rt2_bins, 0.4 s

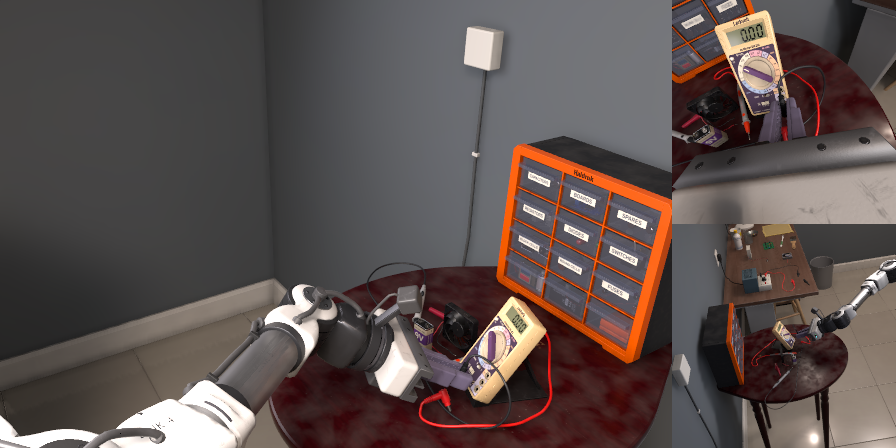R 824 425 796, 81 35 -48, 39 -92 -1, 9. Camera 813 -228 1320, -20 87 -44, 97 22 1

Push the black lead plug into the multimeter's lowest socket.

0 131 131 124 128 128 128 255
